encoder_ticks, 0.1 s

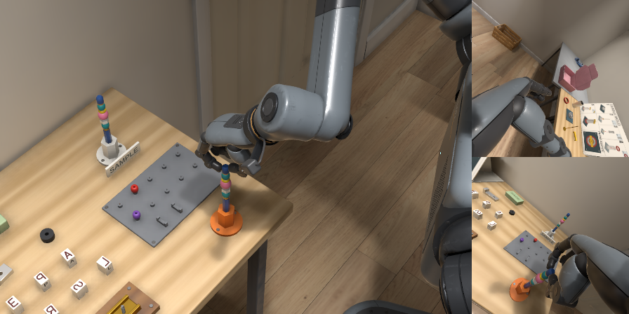R joints 116 46 -102 131 73 -80 130, 466 17 153, 0 0 -100, 94 -33 0, 0, tips 13 34 107, 25 56 109, 6 45 64, -13 42 57. L joints -33 27 98 137 -97 88 -85, 246 505 342, 95 -18 -27, -7 -92 39, 96, tips 17 13 122, 29 -106 123, 6 -107 125, -18 -107 121. Torso joints 532. Base. Camera 227 724 1099, 19 -60 -77, -95 -30 0
3371,2572,892,3542,2880,1133,3525,0,13,34,107,25,56,109,6,45,64,-13,42,57,1668,2357,3164,3610,942,3052,1080,96,17,13,122,29,-106,123,6,-107,125,-18,-107,121,532,0,0,2048

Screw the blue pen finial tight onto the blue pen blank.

3388,2517,908,3492,2987,1063,3642,0,23,52,96,24,38,97,6,45,63,-13,43,57,1668,2359,3167,3611,945,3054,1083,96,17,13,122,29,-106,124,6,-107,125,-18,-107,121,531,0,0,2048
